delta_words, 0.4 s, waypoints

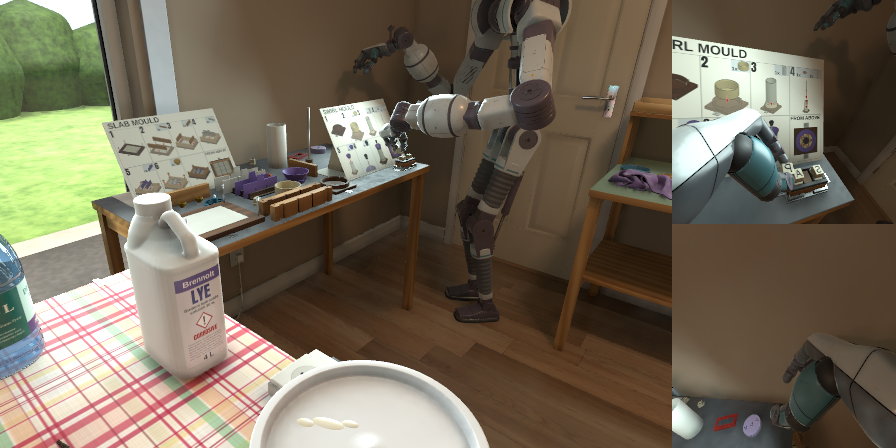R 121 172 2279, -50 73 -47, -69 -1 72, 25, tips 22 26 153, 22 89 155, 9 54 93. L 266 438 1834, 43 77 48, 74 0 -67, 6, tips 21 -39 153, 24 -76 155, 9 -55 79. Base. Camera 1304, 0 40 92, 100 -1 0

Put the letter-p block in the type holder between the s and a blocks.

R right 0t500500500i500500500m500500500 L right 21 down 7 away 33 ccw 3 close 6t500493498i501507498m500500500 B500500500
